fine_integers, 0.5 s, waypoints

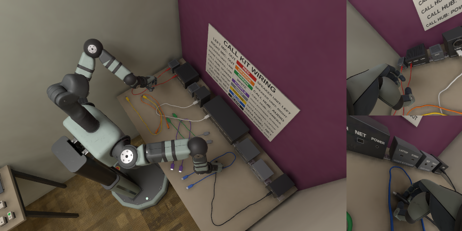R 389 -487 -2, 26 18 -95, 56 -83 0, 6, tips 15 26 90, 15 53 92, 6 37 62, -8 33 55. L 483 82 204, 7 -19 -98, -94 -34 0, 10, tips 14 -23 91, 15 -55 92, 6 -37 62, -9 -34 55. Base. Camera 66 -592 1411, 26 34 -91, 66 -74 -9
38913,-48729,-237,-28809,-8761,-4712,631,1470,2577,9026,1493,5280,9158,563,3656,6232,-819,3338,5503,48272,8173,20403,24693,-17263,2625,1026,1411,-2330,9059,1466,-5538,9193,554,-3694,6217,-875,-3429,5488,0,0,0

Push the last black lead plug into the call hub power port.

38908,-48719,-148,-28810,-8765,-4724,44,1461,2739,8943,1556,4581,9093,563,3657,6243,-820,3340,5461,48255,8178,20423,24693,-17262,2627,1036,1417,-2336,9060,1468,-5529,9196,554,-3704,6144,-877,-3428,5498,1,6,3
